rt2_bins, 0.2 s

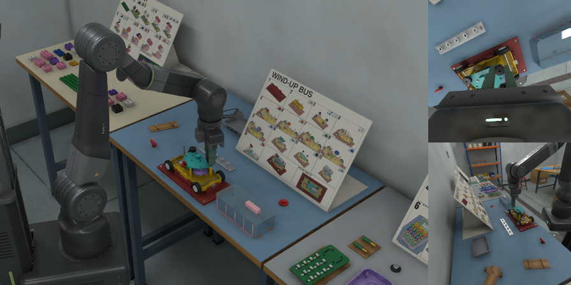R 460 109 900, 0 1 -100, 13 -99 -1, 20. Base. Camera 130 -1336 1980, 19 80 -57, 97 -23 0

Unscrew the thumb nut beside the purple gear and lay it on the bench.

0 128 128 144 126 129 126 254 128 128 128
